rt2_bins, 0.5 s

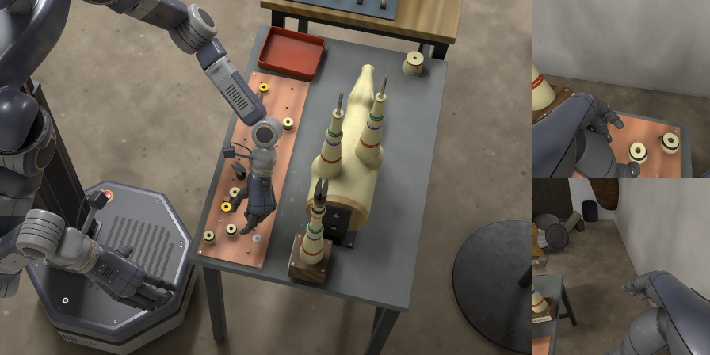R 351 -337 442, 25 43 -87, 87 -50 0, 96, tips 15 -12 123, 21 106 124, 4 106 125, -13 107 122, -28 104 102. L 435 -25 67, -41 -29 -86, -58 81 0, 32, tips 15 -14 124, 15 -79 126, 6 -43 74, -10 -40 66, -22 -39 59. Base. Camera 685 -826 1847, -11 46 -88, 97 25 1

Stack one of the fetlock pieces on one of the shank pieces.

0 128 128 128 128 128 128 0 128 128 128 128 128 128 128 128 128 128 128 128 128 128 128 127 127 121 128 128 128 170 128 128 128 128 128 128 128 128 128 128 128 128 128 128 128 128 128 128
